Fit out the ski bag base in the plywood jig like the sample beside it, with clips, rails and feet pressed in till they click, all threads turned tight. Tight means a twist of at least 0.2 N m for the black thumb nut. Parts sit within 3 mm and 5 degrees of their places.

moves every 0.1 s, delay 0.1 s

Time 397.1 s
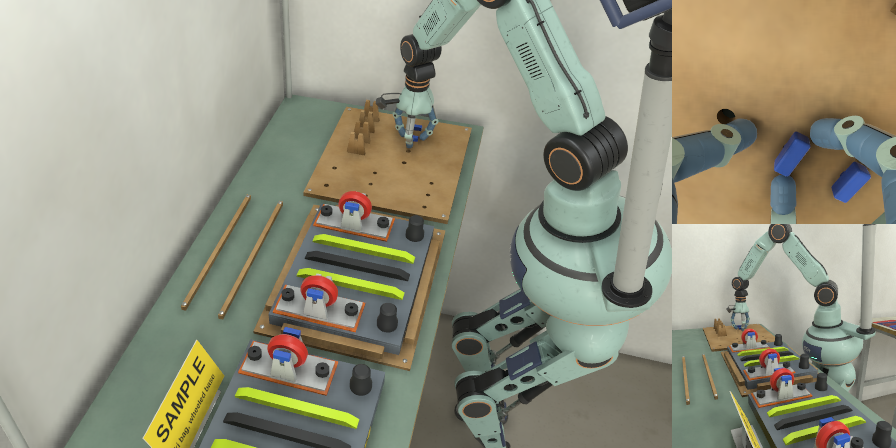C543 R547764621499600500528500596039t500472646i523513647m476513647e576636571

Rt500504500i495497500m504498500
Rt500504501i499500500m500501500
Rt500504501m500501500
Rt500505500
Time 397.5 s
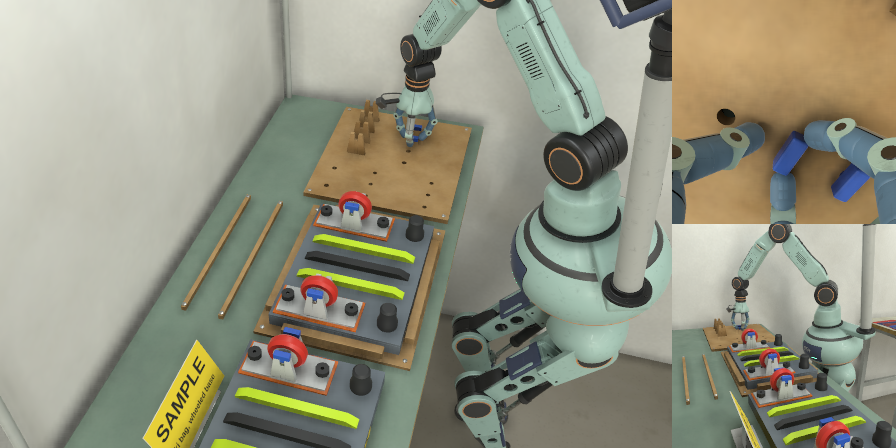C543 R547763621499600500528500596033t500477647i521512647m477513647e576636571

Rt500506500
Rt500506500
Rt500506500
Rt500506500
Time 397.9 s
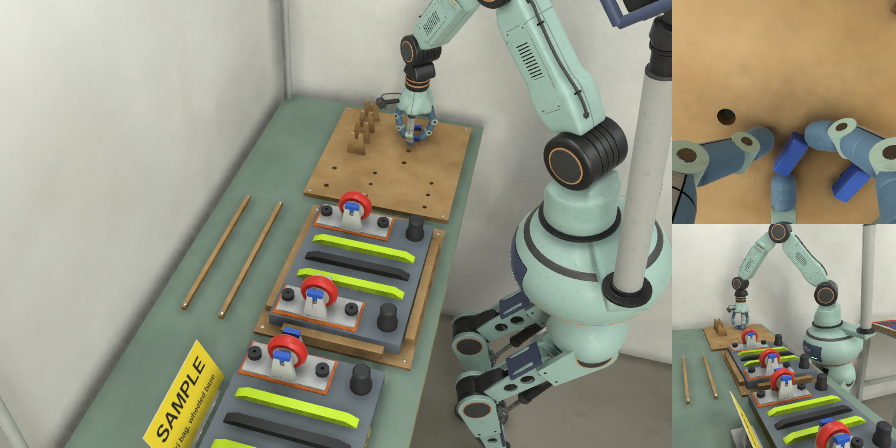C543 R547763620499600500528500596029t500484647i521512647m477513647e576636571

Rt500506500
Rt500506500
Rt500506500
Rt500502499i497498499m503498499
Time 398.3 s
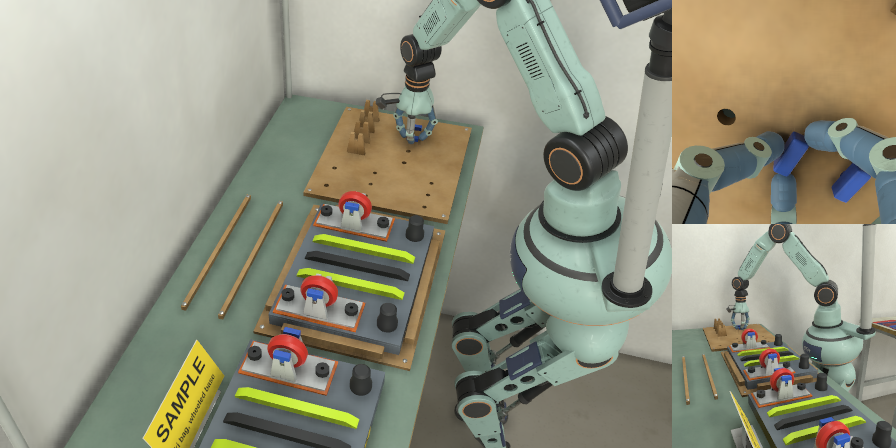C543 R547763620499600500528500596024t500492647i521512647m477513647e576636571

Rt500503497i492496497m508496497
R500499500t500505496i490494496m510494496
R500493500i491495496m509495497
R500489499t500504498
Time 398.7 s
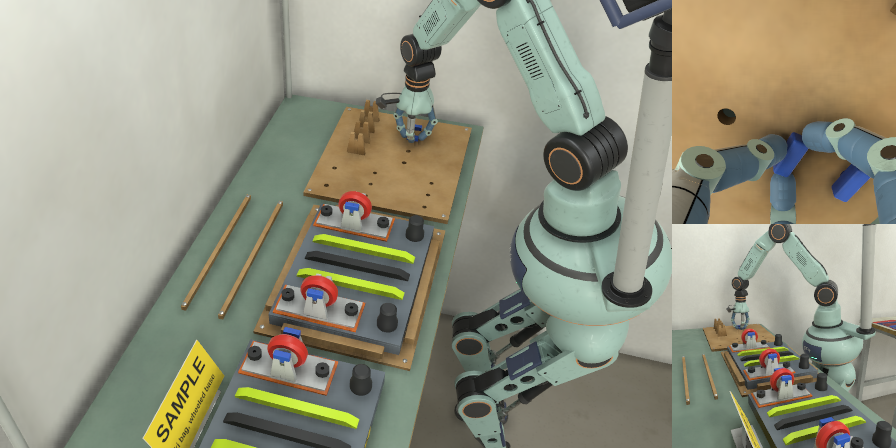C543 R547763620500600500528500596020t500494646i520511647m478512646e576636571

R500489498500499500500
R497488495500493500500m509497497
R492483485500482500500
R488478475500471500500
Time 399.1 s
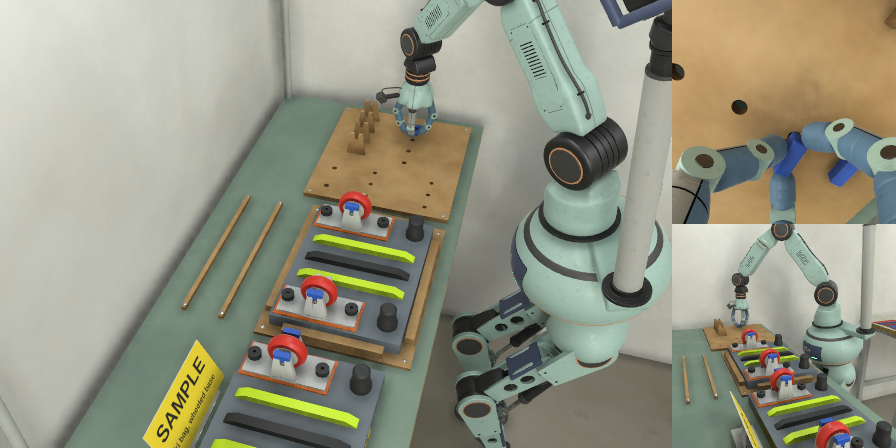C543 R546758619499600500520500598020t500494646i520510646m478512647e578633568

R486477468500464500500
R484479465500460500500
R483482464499458500500
R483483465499459500500
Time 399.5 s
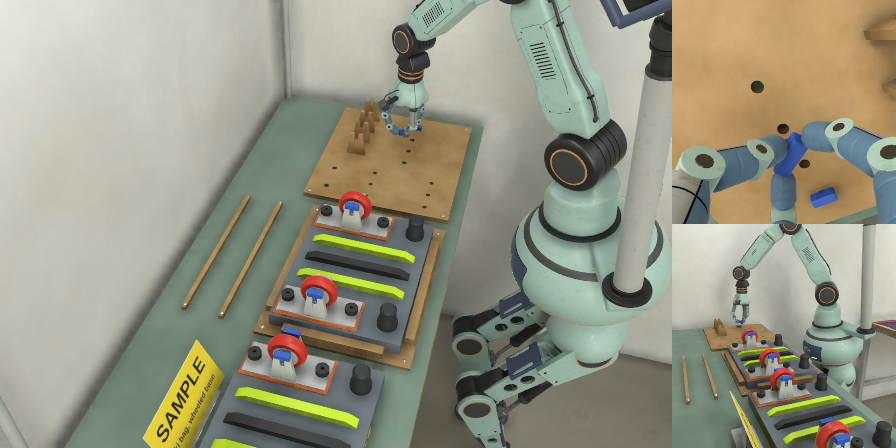C543 R539748604499600500466499594020t500494646i520510646m478512647e580627557

R484485465500459500500
R484485464500458500500
R483486465499459499500
R483487465499459500500i491497496m508495496
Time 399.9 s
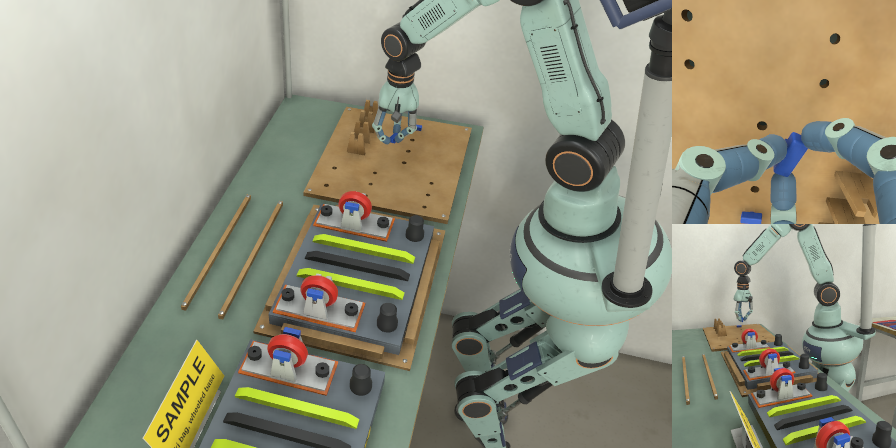C543 R532741589499600501417499555020t500494646i520510646m478512647e583623547

R483488464499458500500
R483488464499459500500
R483489464499459500500
R483490465500458500500
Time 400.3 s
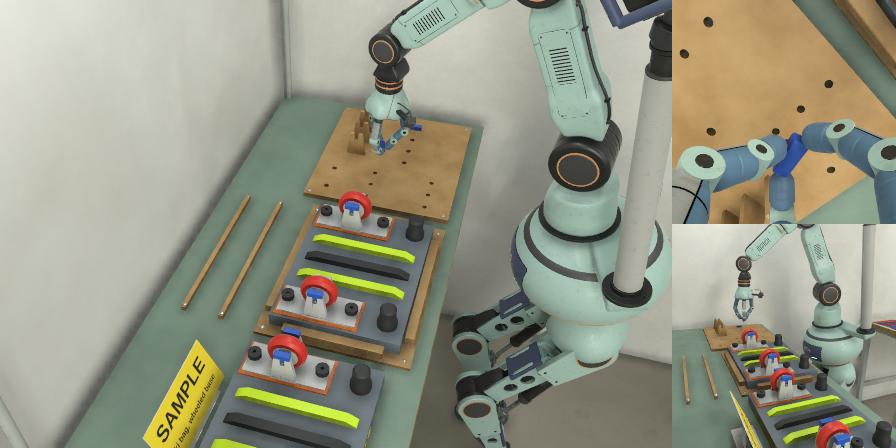C543 R525736573500600500400500496020t500494646i519511646m478511646e585621540

R483491464500457500500
R483492464499459500500t500503498i492496497m509497497
R482493464499458500500
R483495465499459500500
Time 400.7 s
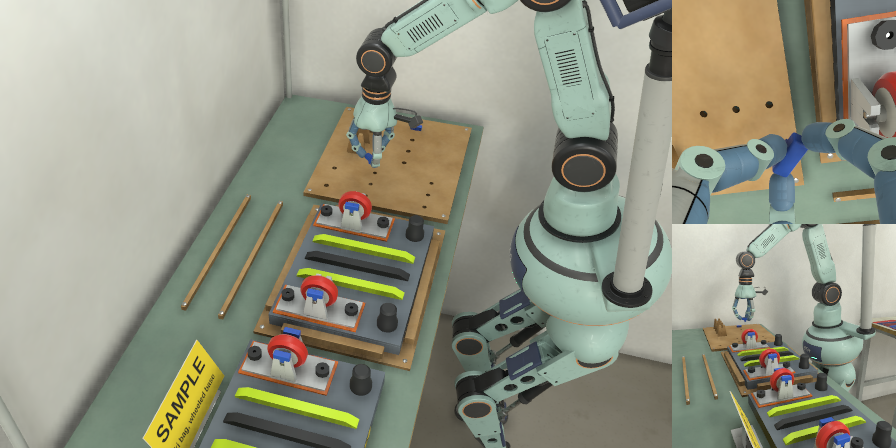C543 R517732557500600500423500436020t500493646i520511646m478511646e586620536

R485499467499462500500
R487502472499467500500
R492504483500480500500
R496505492500490501500
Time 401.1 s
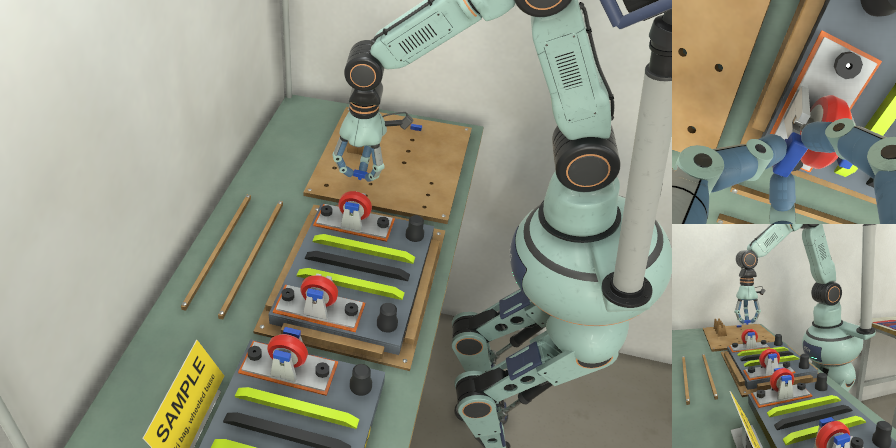C543 R511732543500600500466500406020t500493645i520510646m478511646e583621533

R499505497
R500505499499499500500
R500509500
R500512500
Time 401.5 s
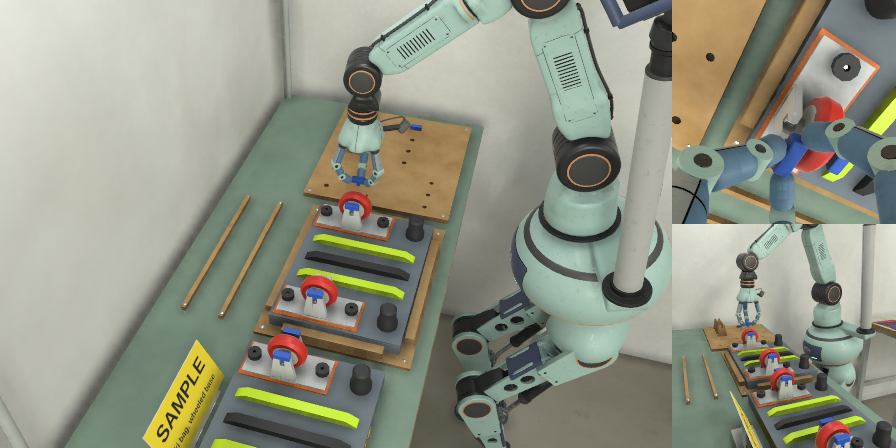C543 R511734542500600499471499404020t500493645i520510646m478511646e581621533

R500510500
R500506500
hold
hold
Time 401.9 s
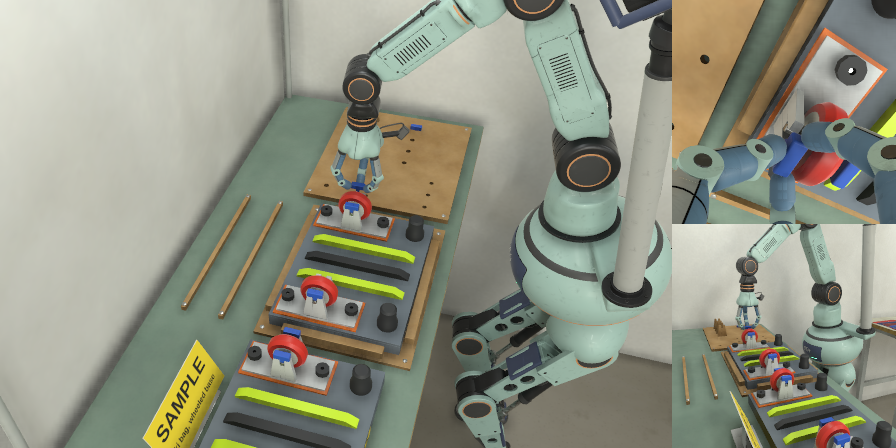C543 R511738542500600499471499404020t500493645i520510646m478511646e579622533

R500500500
R501502500498501501500
R501503500495501503500
R501503501495501503500
R501503501
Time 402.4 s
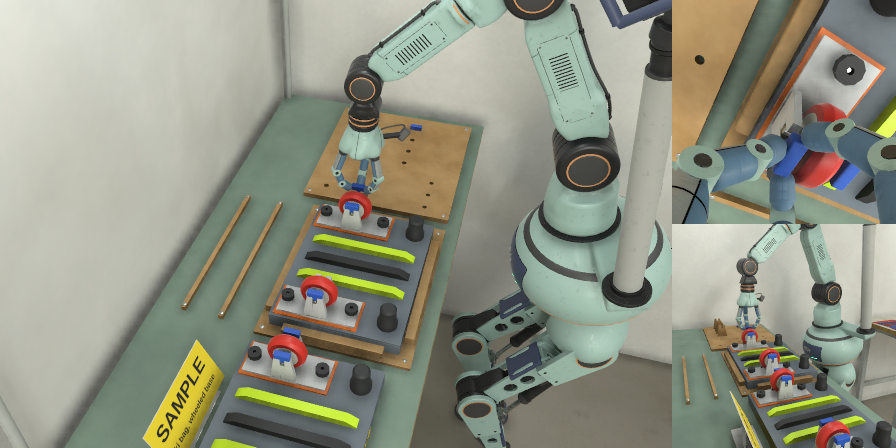C543 R511739542498600496470495405020t500493645i520510646m478511646e580622534

R500504500
R500505500
R500504500
R500503500
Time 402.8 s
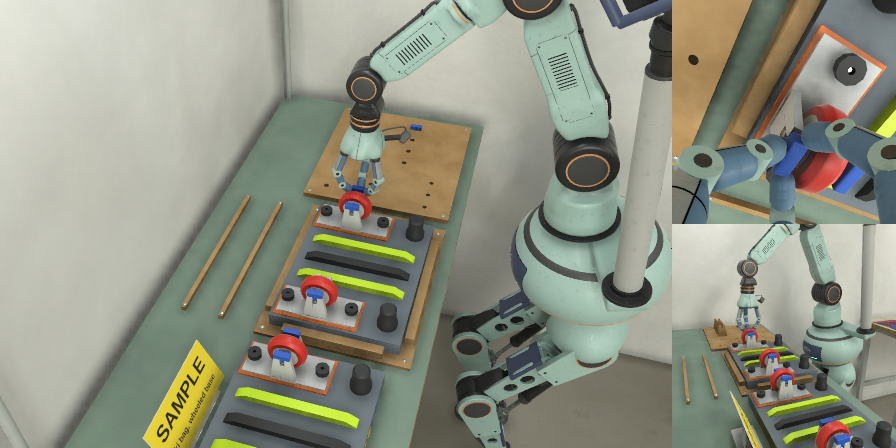C543 R511740542496600494470493405020t500493645i520510646m478511646e579623534

hold
hold
Rt500503499m509497497
Rt500501500i496498499m504499499
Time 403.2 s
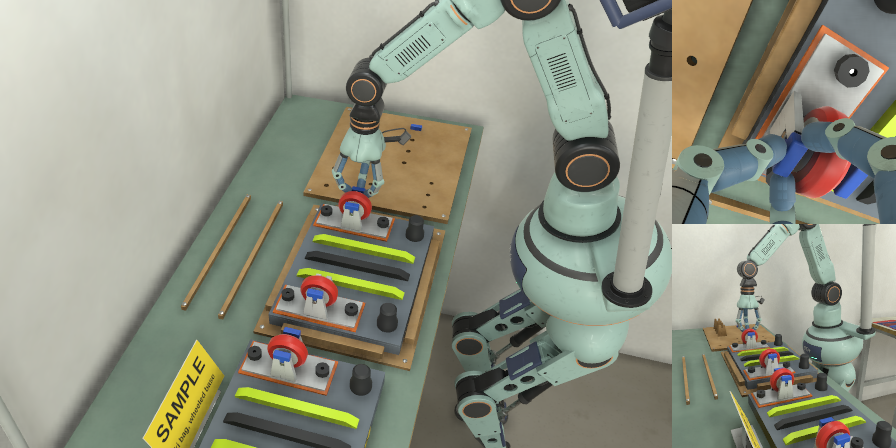C543 R511741542497600494470493405020t500493645i520510646m478511646e579623534

Rt500499500i501500500m499500500
Rt500498500i502501500m498501500
Rt500496500i504503500m496502500
Rt500482500i508506500m492505500
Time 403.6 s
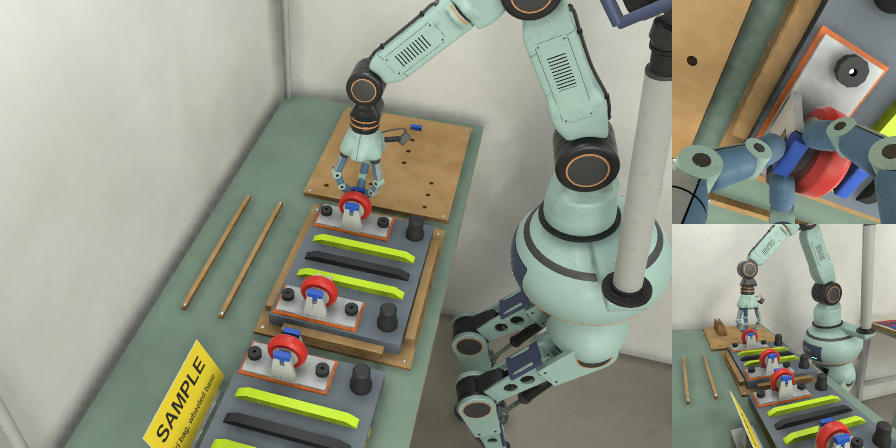C543 R511741542497600494470493405023t500492646i521511646m477512646e579623534

Ri506504500m494504500
Rt500488500i503503500m499502500
Ri499500500m504499500
R500493500i496498500m505498500
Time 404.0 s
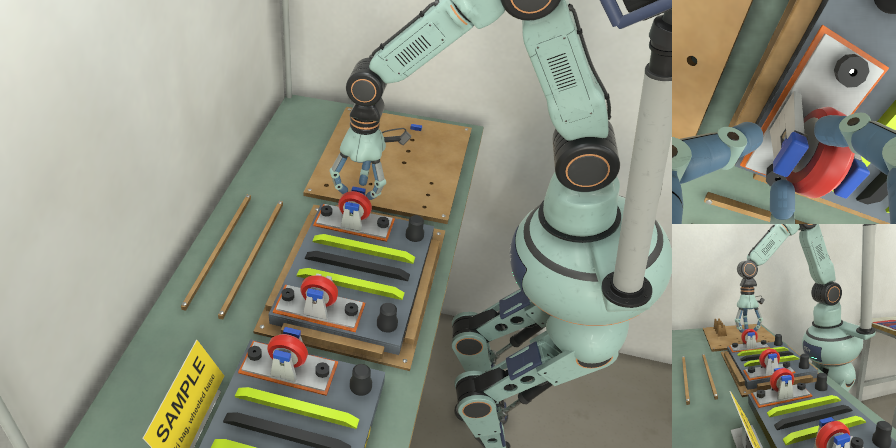C543 R511741542497600494470493405044t500475646i528515646m471516646e579623534

R500484500
R500486499501500500500m503499500
R499494497503500498500
R498499497504500498500i499500500
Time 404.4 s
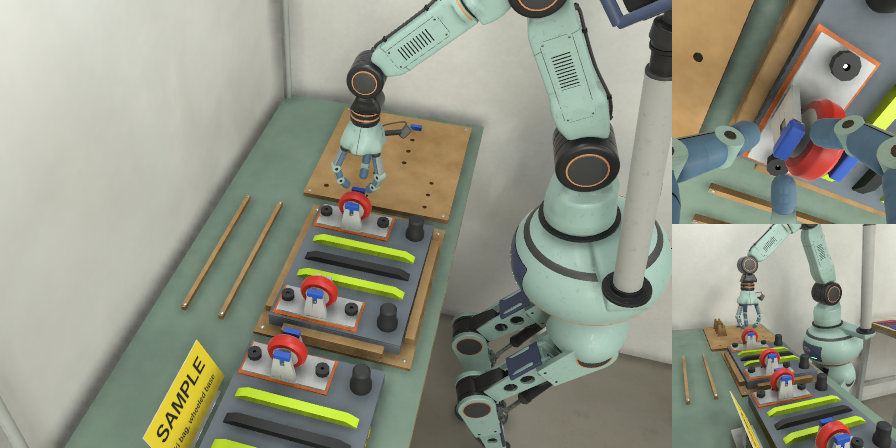C543 R511736542496600494469494405039t500474646i524514646m476514646e581621534

R497500498504500498500
hold
hold
hold
